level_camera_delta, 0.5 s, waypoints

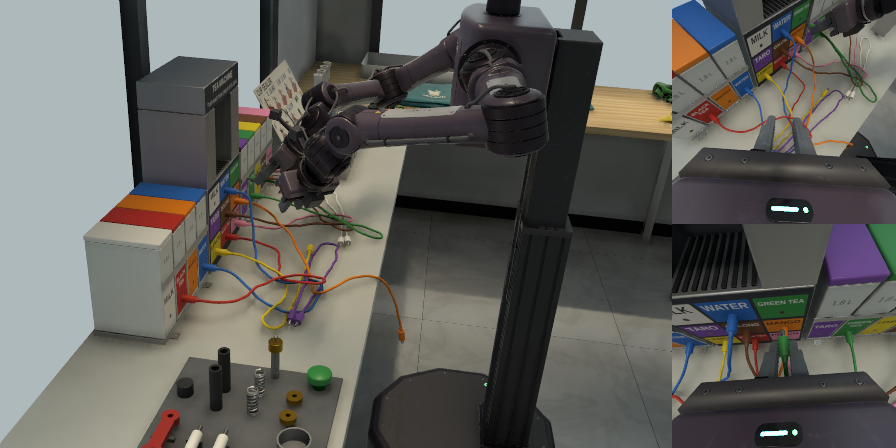R -154 679 1642, -67 73 10, 15 0 99, 14. L -61 607 1333, -34 74 57, 86 0 52, 24. Base. Camera 1620, 2 44 90, 100 -5 0

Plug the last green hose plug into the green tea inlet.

R498501501500501500486 L500500500 B500500500
